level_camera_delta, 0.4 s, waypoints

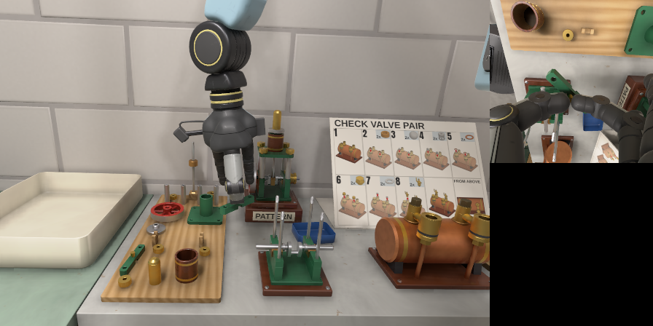R -6 237 544, 13 99 2, -4 -1 100, 1, tips 0 -14 159, 30 104 172, 0 10 161, -30 99 174. Base. Camera 376, 1 29 96, 100 -4 0

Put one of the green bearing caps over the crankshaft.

R549451465500441499499t500510494i500490505m500484490r500496502 B500500500
